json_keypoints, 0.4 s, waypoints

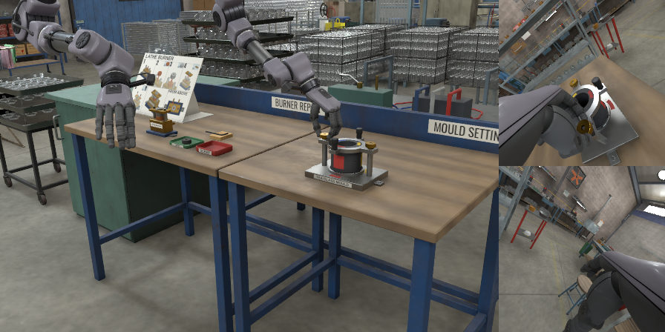R 282 -264 242, 26 -13 -96, 87 -40 30, 96, tips 15 -12 123, 26 105 124, 5 106 125, -16 106 122, -40 102 103. L 242 386 123, -1 0 -100, -96 -27 0, 20, tips 15 -30 124, 22 -66 125, 5 -64 124, -12 -41 58, -27 -39 53. Base. Camera 1282 -689 552, -75 57 -33, 61 79 -4
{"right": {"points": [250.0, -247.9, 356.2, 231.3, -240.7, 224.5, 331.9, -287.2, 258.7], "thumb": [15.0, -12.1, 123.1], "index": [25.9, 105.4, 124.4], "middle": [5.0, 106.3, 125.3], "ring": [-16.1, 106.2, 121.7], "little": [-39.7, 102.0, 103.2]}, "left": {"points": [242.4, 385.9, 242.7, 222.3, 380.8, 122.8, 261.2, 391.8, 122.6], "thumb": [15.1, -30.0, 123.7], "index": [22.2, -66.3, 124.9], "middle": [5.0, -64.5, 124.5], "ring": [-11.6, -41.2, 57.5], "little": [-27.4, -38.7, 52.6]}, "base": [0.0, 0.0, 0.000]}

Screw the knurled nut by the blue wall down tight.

{"right": {"points": [250.3, -248.0, 356.4, 231.8, -241.0, 224.6, 332.3, -287.6, 259.0]}, "left": {"points": [243.9, 386.7, 242.7, 231.7, 391.9, 122.8, 254.9, 381.2, 122.6], "thumb": [18.1, -55.0, 114.6], "index": [21.2, -53.3, 120.9], "middle": [5.0, -54.5, 120.4], "ring": [-11.6, -42.2, 55.6], "little": [-27.5, -40.0, 50.9]}, "base": [-0.1, 0.1, 0.000]}
